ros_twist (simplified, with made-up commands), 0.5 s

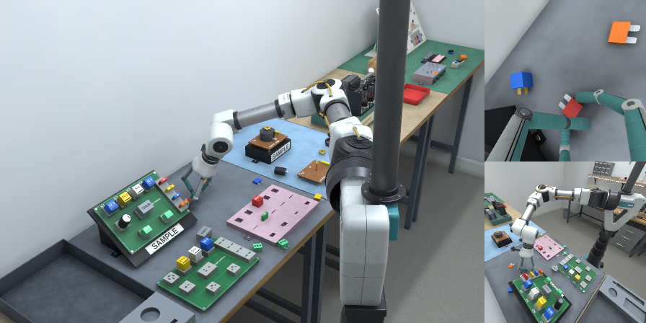R 554 -571 19, 45 -13 -88, -85 21 -47, 41, tips 0 32 176, 21 12 200, -22 12 200. Base. Camera 147 977 1118, 12 -85 -52, -99 -13 -2

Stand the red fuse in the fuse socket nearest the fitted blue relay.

twist: {linear: {x: -0.003, y: 0.004, z: 0.001}, angular: {x: -0.12, y: -0.40, z: -0.12}}
gripper: {position: 0.041}
thumb: {thumb_x: 0.000, thumb_y: 0.000, thumb_z: 0.000}
index: {index_x: 0.000, index_y: 0.000, index_z: 0.000}
middle: {middle_x: 0.000, middle_y: 0.000, middle_z: 0.000}
cmd_vel: {linear: {x: 0.000, y: 0.000}, angular: {z: 0.000}}
